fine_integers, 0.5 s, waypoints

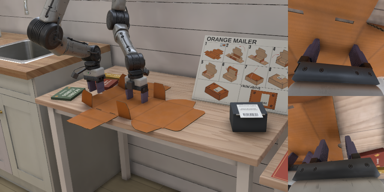R -50 -79 831, 7 -3 -100, -90 43 -8, 46. L 146 -82 795, 0 0 -100, 90 -44 0, 79. Base. Camera 572 -1533 1395, -24 90 -36, 97 24 -6
-5017,-7949,83147,-16469,26254,-1015,4620,14639,-8201,79484,26601,16673,-7,7893,0,0,0

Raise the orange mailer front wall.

-4601,-8689,80463,-16580,26182,-1019,4620,14238,-7990,78649,26606,16647,-27,7999,-15,1,3
